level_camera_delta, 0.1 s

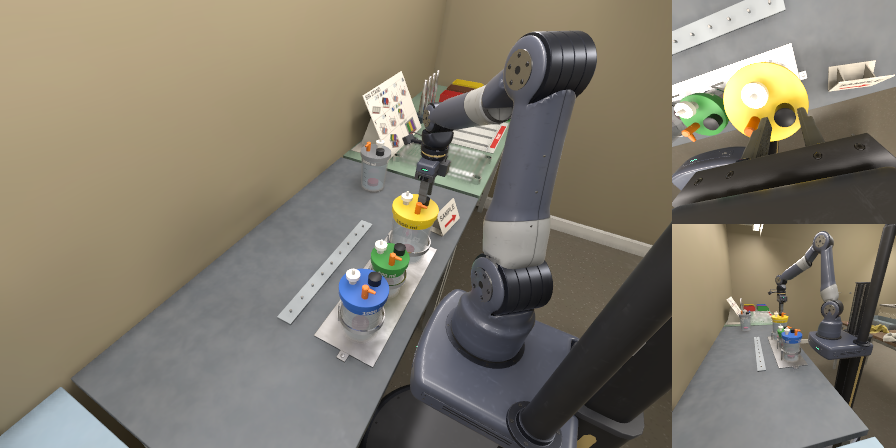R 260 560 826, 0 100 -1, 51 1 86, 40. Base. Camera 1636, 1 63 78, 100 -2 0

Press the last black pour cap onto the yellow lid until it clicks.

R504451497 B500500500
